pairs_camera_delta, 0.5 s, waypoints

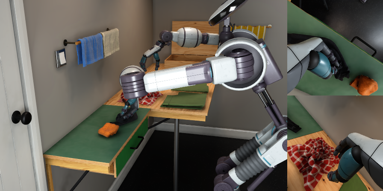R 51 -193 2248, 3 95 31, -99 7 -14, 60, tips 21 17 153, 30 98 154, 6 98 154. L -115 113 1824, -55 67 -50, -30 -72 -62, 0, tips 15 -52 151, 29 -67 155, 5 -73 154. Base. Camera 1491, -2 -95 -31

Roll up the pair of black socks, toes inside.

R: position x=+0 y=+0 z=+0 grip=-1 thumb thumb_x=+0 thumb_y=+0 thumb_z=+0 index index_x=+0 index_y=+0 index_z=+0 middle middle_x=+0 middle_y=+0 middle_z=+0 | L: position x=+0 y=-5 z=-2 rotation rx=-0.1 ry=+0.0 rz=+0.0 grip=+25 thumb thumb_x=+8 thumb_y=+18 thumb_z=+3 index index_x=+1 index_y=-13 index_z=+0 middle middle_x=+0 middle_y=-6 middle_z=+1 | base forward=+0 left=+0 turn_left=+0.0
